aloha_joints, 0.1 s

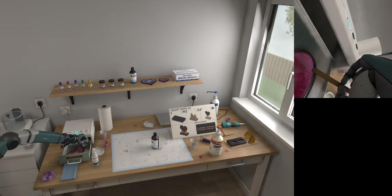R joints -40 69 58 -2 -37, 683 512 73, 53 -4 -85, 34 92 17, 0, tips 18 37 106, 19 57 107, 6 45 64. Torso joints 611. Base. Camera 790 -879 1121, 24 86 -45, 96 -28 -2
[-0.698, 1.203, 1.013, -0.035, -0.653, 0.00, 0.018, 0.037, 0.106, 0.019, 0.057, 0.107, 0.006, 0.045, 0.064, 0.611, 0.000, 0.000, 0.000]

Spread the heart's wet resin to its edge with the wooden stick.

[-0.698, 1.216, 1.011, -0.054, -0.653, 0.01, 0.018, 0.041, 0.104, 0.019, 0.054, 0.106, 0.006, 0.044, 0.065, 0.611, 0.000, 0.000, 0.000]
